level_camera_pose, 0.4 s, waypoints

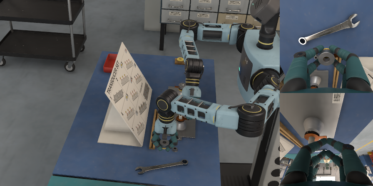R 234 1089 1369, -7 82 -57, 99 0 -11, 0, tips 18 -5 131, 19 7 131, -19 5 130, -19 -6 130. L 116 1091 1185, 0 100 0, -99 0 12, 12, tips 19 14 129, 19 -14 130, -19 -16 130, -19 16 130. Base. Camera 1164, 1 58 82, 100 -2 0
R559772592493582443599500489000t500500500i500500500m500500500r500500500 L529773546500600500401500512012t500500500i500500500m500500500r500500500 B500500500

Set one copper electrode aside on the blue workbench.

R559763592t500512494i500481489m500484491r500516491 L529773546500600500401500512000t499496498i500509496m500510496r500490496
